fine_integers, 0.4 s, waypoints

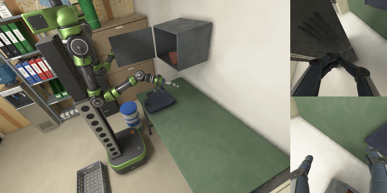R 531 -338 341, 65 -14 -74, -42 75 -51, 126, tips 0 -75 145, 12 74 147, -12 74 147. L 462 330 408, 60 -79 9, 50 29 -81, 0, tips 0 4 145, 12 -4 146, -12 -6 146. Base. Camera 174 -1041 935, 17 76 -63, 92 -36 -18
53087,-33795,34093,-8033,23376,-4886,12610,0,-7455,14531,1151,7375,14679,-1152,7378,14661,46213,33018,40815,-310,16732,-14841,0,0,411,14457,1152,-396,14637,-1152,-562,14593,0,0,0

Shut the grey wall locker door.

53084,-33806,34091,-8033,23375,-4884,12610,0,-7462,14518,1151,7365,14686,-1151,7369,14680,48236,28736,41343,-254,16725,-14965,0,0,250,14431,1151,-189,14583,-1152,-538,14609,1,7,1
